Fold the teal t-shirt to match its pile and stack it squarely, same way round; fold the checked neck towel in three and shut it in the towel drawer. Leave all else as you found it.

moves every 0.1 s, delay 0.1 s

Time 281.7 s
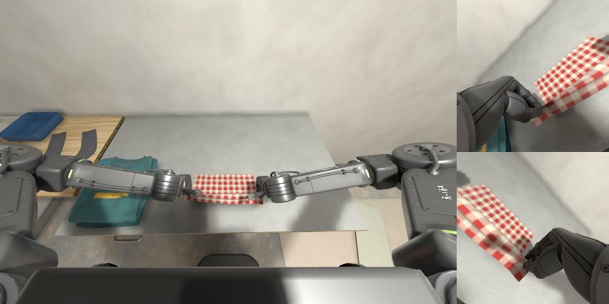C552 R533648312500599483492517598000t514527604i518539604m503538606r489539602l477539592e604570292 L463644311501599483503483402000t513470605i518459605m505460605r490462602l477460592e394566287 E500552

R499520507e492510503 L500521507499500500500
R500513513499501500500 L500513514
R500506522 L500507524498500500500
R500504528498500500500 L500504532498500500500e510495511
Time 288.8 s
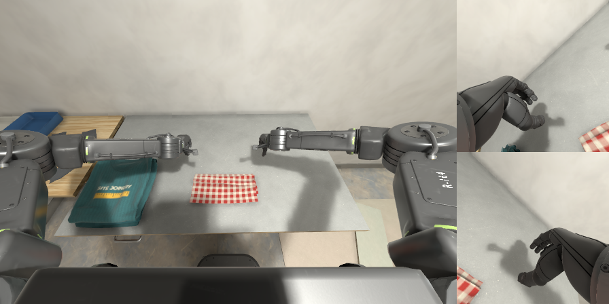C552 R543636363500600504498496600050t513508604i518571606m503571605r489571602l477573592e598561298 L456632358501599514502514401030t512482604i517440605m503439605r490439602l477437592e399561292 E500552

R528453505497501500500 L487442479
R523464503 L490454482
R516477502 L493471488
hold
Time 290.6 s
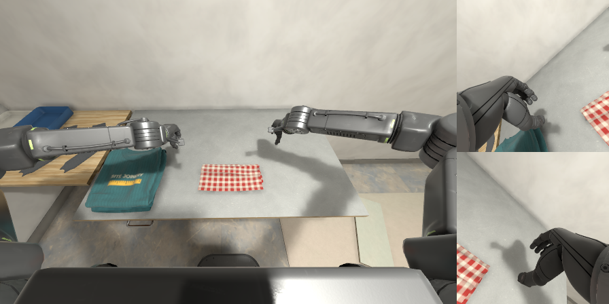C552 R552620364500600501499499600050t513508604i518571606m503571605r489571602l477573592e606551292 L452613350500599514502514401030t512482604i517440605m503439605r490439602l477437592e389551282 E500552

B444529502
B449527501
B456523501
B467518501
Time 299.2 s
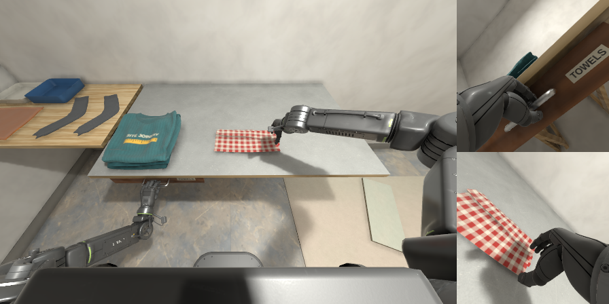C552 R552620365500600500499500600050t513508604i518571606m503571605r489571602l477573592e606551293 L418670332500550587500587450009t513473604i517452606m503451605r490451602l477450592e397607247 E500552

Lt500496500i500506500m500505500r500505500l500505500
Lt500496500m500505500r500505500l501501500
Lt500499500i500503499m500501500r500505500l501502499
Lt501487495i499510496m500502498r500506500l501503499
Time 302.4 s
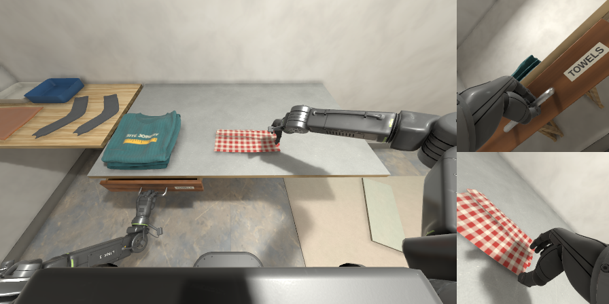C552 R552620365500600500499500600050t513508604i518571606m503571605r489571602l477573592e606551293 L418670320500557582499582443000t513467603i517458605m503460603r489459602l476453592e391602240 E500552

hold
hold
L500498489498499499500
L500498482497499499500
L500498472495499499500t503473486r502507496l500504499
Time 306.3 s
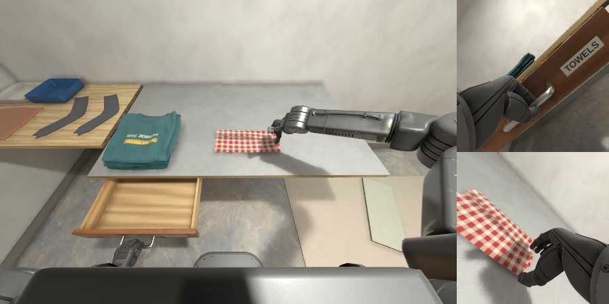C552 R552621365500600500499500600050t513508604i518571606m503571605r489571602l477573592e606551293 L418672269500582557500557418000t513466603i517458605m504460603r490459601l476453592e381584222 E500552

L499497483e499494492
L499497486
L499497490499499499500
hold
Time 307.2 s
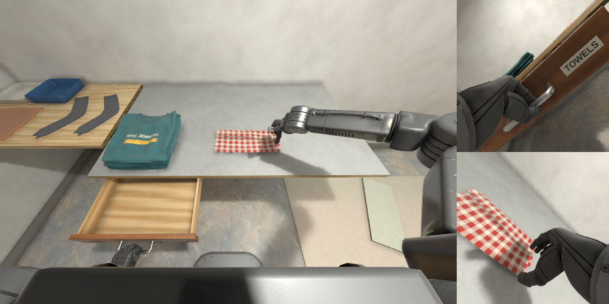C552 R552621365500600500499500600050t513508604i518571606m503571605r489571602l477573592e606551293 L418672265500584555499555416000t513466603i517458605m504460603r490459601l476454592e381583219 E500552

L499497483
L499497483497500499500e499494494
L499497484e499494492
L499497487r501504498
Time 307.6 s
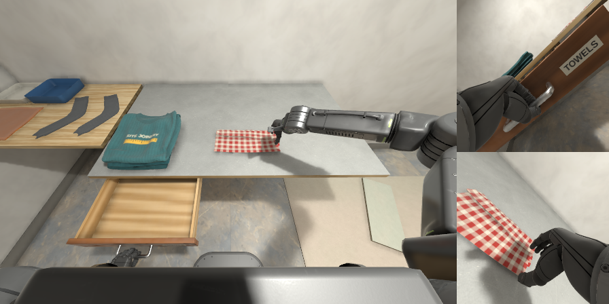C552 R552621365500600500499500600050t513508604i518571606m503571605r489571602l477573592e606551293 L418672261500585553499553415000t513466603i517458605m504460603r490459601l476454592e381582218 E500552

L499497490499499500500
hold
hold
hold
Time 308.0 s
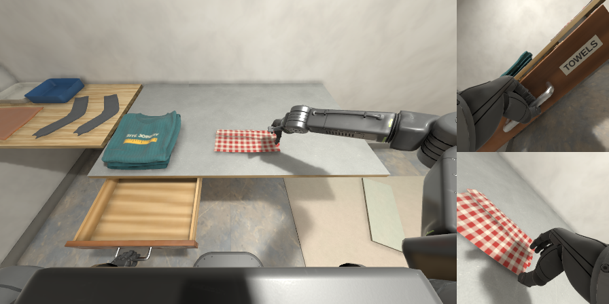C552 R552621365500600500499500600050t513508604i518571606m503571605r489571602l477573592e606551293 L418671260500586552499552414000t513466603i517458605m504460603r490459601l476454592e381581217 E500552

L499497492
L499497488499499499500m500501500
L499497485t500474487
L499497484498499499500m500504498
L499497487
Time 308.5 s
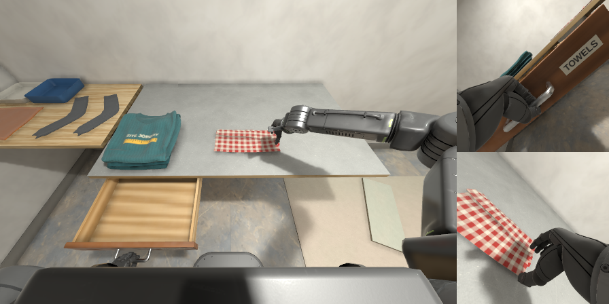C552 R552621365500600500499500600050t513508604i518571606m503571605r489571602l477573592e606551293 L418671258500586551499551414000t513466603i517458605m504460603r490459601l476453592e381581216 E500552

L499497490t500474486
Lm500503498
hold
hold
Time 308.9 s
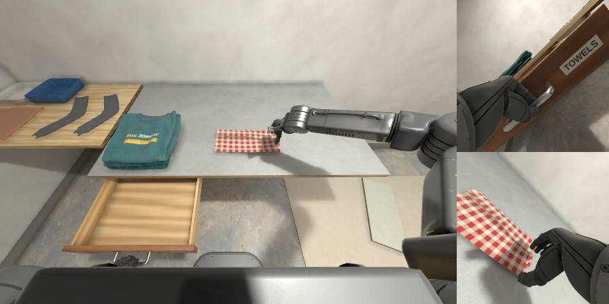C552 R552621365500600500499500600050t513508604i518571606m503571605r489571602l477573592e606551293 L418671256500587550500550413000t513466604i517458605m504461603r490459601l476453592e381581216 E500552

L499497491
L499497488499500500500
L499497485
L499497484498500500500
hold
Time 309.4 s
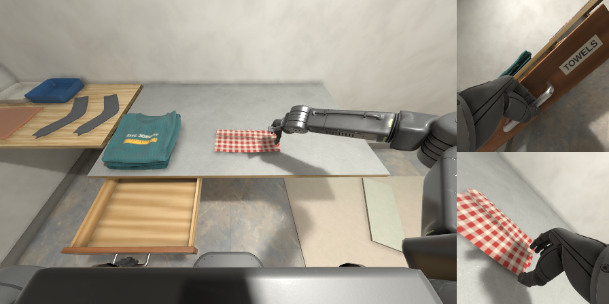C552 R552621365500600500499500600050t513508604i518571606m503571605r489571602l477573592e606551293 L418671255500587550499550413000t513466604i517458605m504461603r490459601l476453592e381580216 E500552

L499497488t504473484i499518491r500503499l501503499
L499497489499499499500
hold
hold
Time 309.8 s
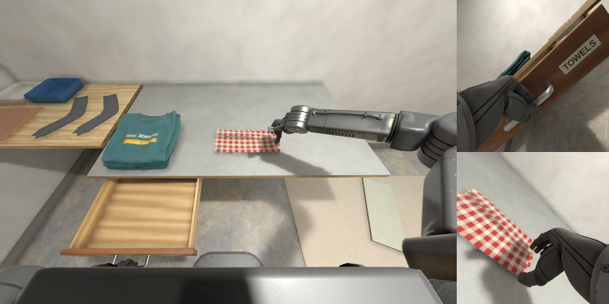C552 R552621364500600500499500600050t513508604i518571606m503571605r489571602l477573592e606551292 L418671253500587549499549413000t514465603i518456606m504459603r489458602l477452592e381580215 E500552

hold
L500496494t502480490i498515493m500503498r501504498l500503499
L500496497t500493497i499505498m500501499r500501499l500501500
L500496499t500501500i501500500m500499500r500499500l500499500
L500497500t500501500i501499500m500499500r500499500l500499500
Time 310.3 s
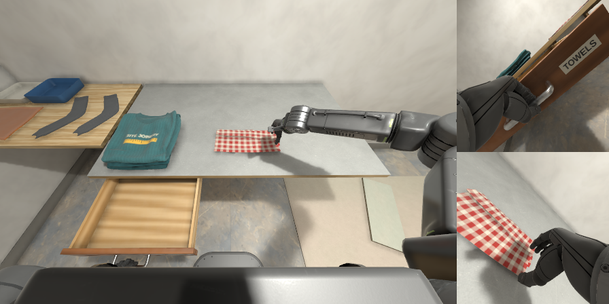C552 R552620365500600500499500600050t513508604i518571606m503571605r489571602l477573592e606551293 L418671253500588548499548412000t514465603i518454606m504458604r489456603l477450593e381580215 E500552

Lt500501500i500499500m500499500r500499500l500498500
Lt500501499i499499499m500499499r500499499
Lt500505500i500494499m500493500r501497498l500495499
Lt499514501i500487500m500485501r500488499l500491499
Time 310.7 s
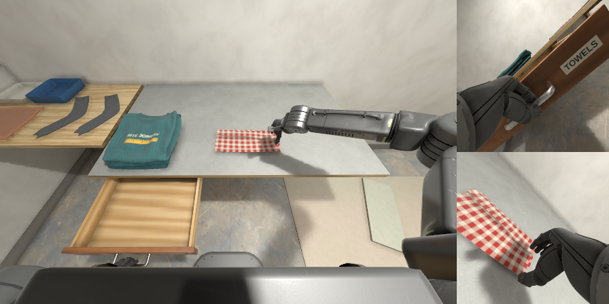C552 R552620365500600500499500600050t513508604i518571606m503571605r489571602l477573592e606551294 L418671254500588548500548412002t514468603i518453606m504455604r489454603l477448593e380580217 E500552

Lt499516501i500488500m500485501r500484499l500491499
Lt499509501i499493500m499491501r501488500
Lt499502500r501496500
hold
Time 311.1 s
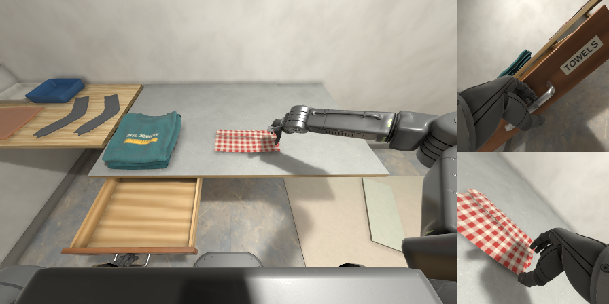C552 R552621365500600500499500600050t513508604i518571606m503571605r489571602l477573592e606551294 L417671254500588548500548412029t513482604i518440606m504441605r489439602l477439591e380579217 E500552

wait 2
L500493496
L500487493m500498500
L500482490
L501481488m501500500
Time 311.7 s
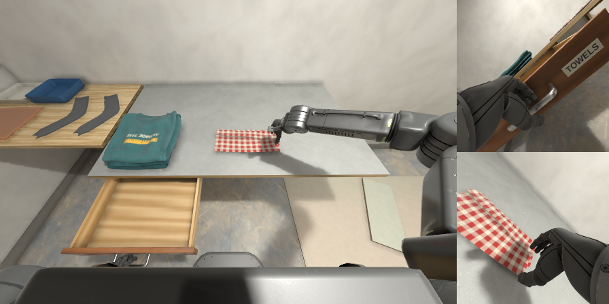C552 R552621365500600500499500600050t513508604i518571606m503571605r489571602l477573592e606551294 L417669253500588548500548412029t513481604i518440605m503440605r490440602l477438591e380578217 E500552

L501480488m500501500
L500481488
L500486491
hold
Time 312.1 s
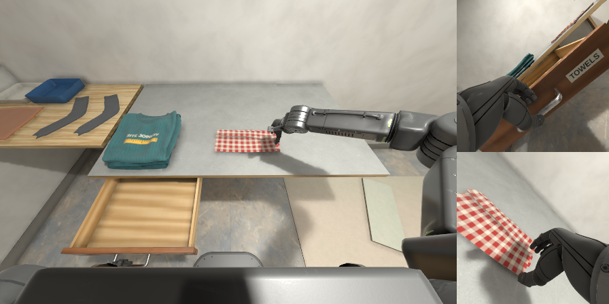C552 R552620365500600500499500600050t513508604i518571606m503571605r489571602l477573592e606551294 L417663250500588548500548412029t513481604i518440605m503440605r490440602l477438591e378574219 E500552

hold
hold
hold
L496490503497500500500t500506500i500494500m500494500r500494500l500494500
L492480508492500500500t500511500i500489500m500489500r500489500l500491500
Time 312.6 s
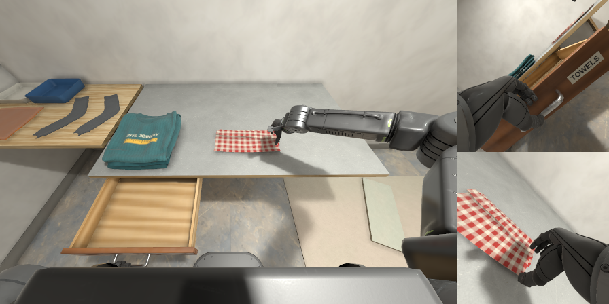C552 R552620365500600500499500600050t513508604i518571606m503571605r489571602l477573592e606551294 L417662249500588548500548412029t513481604i518440606m503440605r490439602l477438591e377573219 E500552

L489469517488500500500
L490465526486500500500
L495468537488500500500l500498500
L501475546490500500500
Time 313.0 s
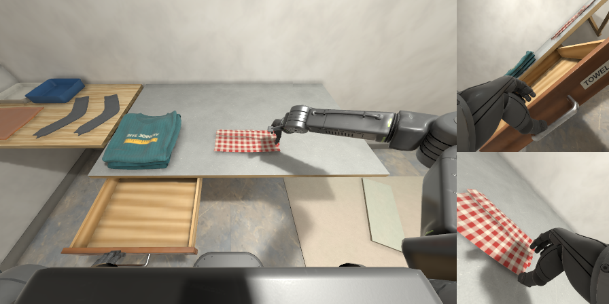C552 R552621365500600500499500600050t513508604i518571606m503571605r489571602l477573592e606551294 L414653254500593537500537407050t512492604i518429606m503430605r490429602l477429592e374563230 E500552

L506482557493500500500l500498500
L508486565495500500500
L510488570497500500500
L512488571497500500500
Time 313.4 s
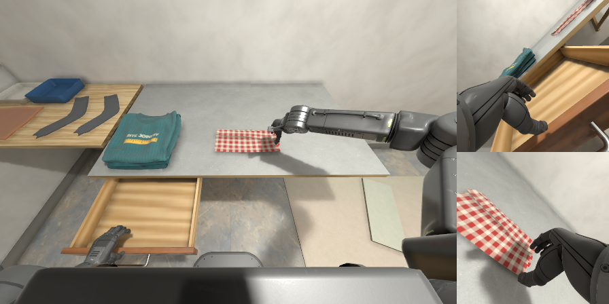C552 R552620365500600500499500600050t513508604i518571606m503571605r489571602l477573592e606551294 L415648272500596529500529404050t512492604i518429605m503430605r490429602l477427591e373552242 E500552

L515487566496500500500
L519485560496500500500
L527483553495500500500
L536481547494500500500
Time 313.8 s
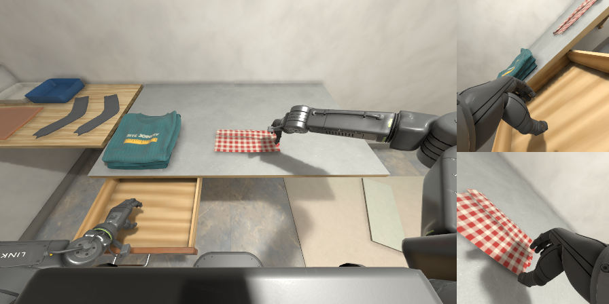C552 R552620365500600500499500600050t513508604i518571606m503571605r489571602l477573592e606551293 L420644292500597524500524403051t512492604i518429605m503430605r490429602l477427591e373550244 E500552

L545479542494500500500
L553479539493500499500
L560480537493501499500
L565482537492502499500
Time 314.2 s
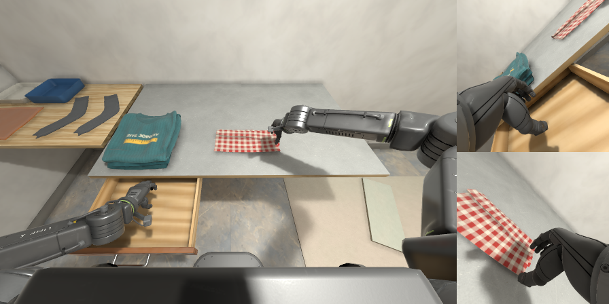C552 R552620365500600500499500600050t513508604i518571606m503571605r489571602l477573592e606551293 L433638306499598518502518402051t512492604i518429605m503430605r490429602l477427591e374567236 E500552

L565485538493502499500
L562488540494502499500e555571555
R501501500 L557492542495502499500e538529575
R501501500 L550495542496502500500e522490590
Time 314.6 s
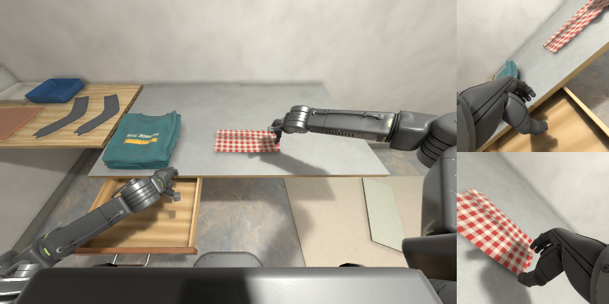C552 R552621365500600500499500600050t513508604i518571606m503571605r489571602l477573592e606551293 L452634318500600510501510400051t512492604i518429605m503430605r490429602l477427591e389599244 E500552

R502504502 L544497545497501500500e517470592
R503507504 L540499548497500501500e523470583
R504510506 L539500551e534481568
R505512508501501500500 L541501554498500500500e541486560
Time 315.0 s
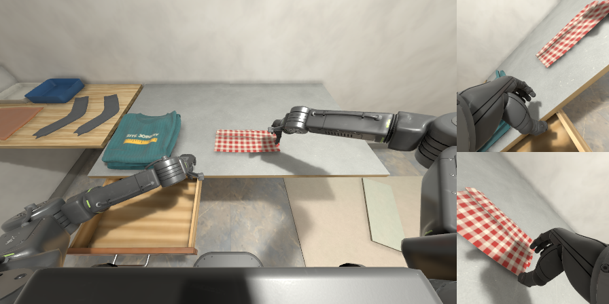C552 R553622366500600500499500600050t513508604i518571606m503571605r489571602l477573592e606551293 L465634330500600506500506400051t512492604i518429605m503430605r490429602l477427591e397596271 E500552

R506515509 L541501555498500499500e543482555
R506517511 L540502556498500499500e545482550
R506520512 L536502557e546485542
R506521513501500500500 L532503557499499499500
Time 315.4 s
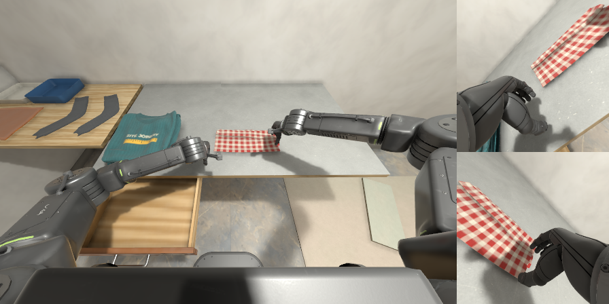C552 R555627369500600501500499600050t513508604i518571606m503571605r489571602l477573592e604554295 L480634350500600502499502400051t512492604i518429605m503430605r490429602l477427591e409590289 E500552

R506525514 L528507557
R507528516501499500500 L524513556
R506529515501498500500 L519517550
R505527514501497500500 L513519542
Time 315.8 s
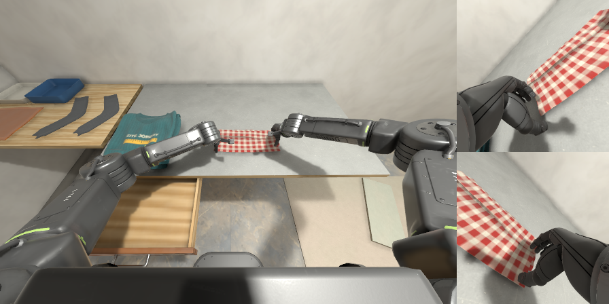C552 R557635374500600501499499600050t513508604i518571606m503571605r489571602l477573592e601558297 L489637368500600500500500400051t512492604i518429605m503430605r490429602l477427591e425588299 E500552

R503520510 L507515528
L502510515
hold
hold
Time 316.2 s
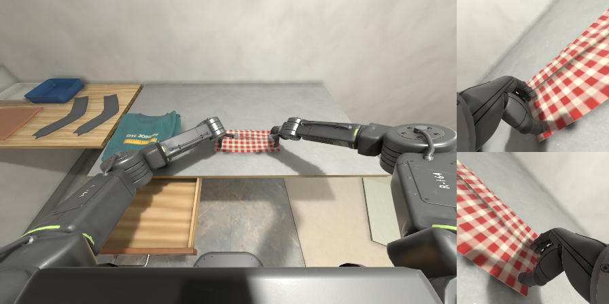C552 R558642377499600502497498600050t513508604i518571606m503571605r489571602l477573592e597563298 L492641377500600501500501400051t512492604i518429605m503430605r490429602l477427591e435588302 E500552

L498501499501500500500
hold
Rt500502500i500499500m500499500r500499500l500498500
R500503499501499500500t500504500r500498500 L498503501501500500500
